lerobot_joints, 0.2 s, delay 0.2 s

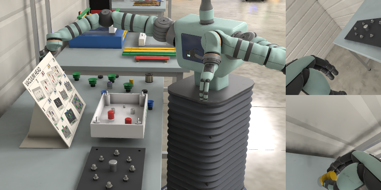R joints 83 87 -100 59 -126 80 -109, 478 -703 96, 0 0 -100, -10 -100 0, 14, tips 14 28 103, 20 54 105, 5 54 105. L joints 68 80 -38 128 109 -127 131, 472 288 219, 0 0 -100, -88 -48 0, 35, tips 13 -15 104, 20 -63 105, 5 -63 105. Torso joints 214. Base. Camera 1602 1037 750, -68 -63 -37, -68 73 0
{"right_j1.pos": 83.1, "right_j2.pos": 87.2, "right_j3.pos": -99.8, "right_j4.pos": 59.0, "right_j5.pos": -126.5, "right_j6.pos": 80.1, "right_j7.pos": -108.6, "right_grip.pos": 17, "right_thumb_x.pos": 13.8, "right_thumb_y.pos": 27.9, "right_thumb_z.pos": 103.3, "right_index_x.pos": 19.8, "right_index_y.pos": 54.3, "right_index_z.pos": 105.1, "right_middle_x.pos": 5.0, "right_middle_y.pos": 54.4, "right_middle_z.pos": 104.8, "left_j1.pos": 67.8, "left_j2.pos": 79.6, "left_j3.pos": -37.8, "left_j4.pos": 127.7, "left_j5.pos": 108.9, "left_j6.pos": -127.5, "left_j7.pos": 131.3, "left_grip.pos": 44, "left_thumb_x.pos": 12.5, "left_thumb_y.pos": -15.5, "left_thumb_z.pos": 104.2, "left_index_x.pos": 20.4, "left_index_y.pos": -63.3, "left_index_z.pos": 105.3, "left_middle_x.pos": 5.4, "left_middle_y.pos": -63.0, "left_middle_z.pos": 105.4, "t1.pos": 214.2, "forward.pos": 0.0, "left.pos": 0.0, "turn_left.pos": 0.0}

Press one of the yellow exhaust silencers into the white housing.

{"right_j1.pos": 94.1, "right_j2.pos": 94.6, "right_j3.pos": -100.4, "right_j4.pos": 81.8, "right_j5.pos": -137.1, "right_j6.pos": 92.9, "right_j7.pos": -106.8, "right_grip.pos": 1, "right_thumb_x.pos": 12.7, "right_thumb_y.pos": 38.3, "right_thumb_z.pos": 99.6, "right_index_x.pos": 18.8, "right_index_y.pos": 48.1, "right_index_z.pos": 103.0, "right_middle_x.pos": 5.0, "right_middle_y.pos": 48.5, "right_middle_z.pos": 102.7, "left_j1.pos": 67.8, "left_j2.pos": 79.5, "left_j3.pos": -37.8, "left_j4.pos": 127.6, "left_j5.pos": 108.8, "left_j6.pos": -127.5, "left_j7.pos": 131.2, "left_grip.pos": 44, "left_thumb_x.pos": 12.6, "left_thumb_y.pos": -15.5, "left_thumb_z.pos": 104.2, "left_index_x.pos": 20.4, "left_index_y.pos": -63.3, "left_index_z.pos": 105.3, "left_middle_x.pos": 5.3, "left_middle_y.pos": -63.5, "left_middle_z.pos": 104.7, "t1.pos": 214.2, "forward.pos": 0.0, "left.pos": 0.0, "turn_left.pos": 0.0}
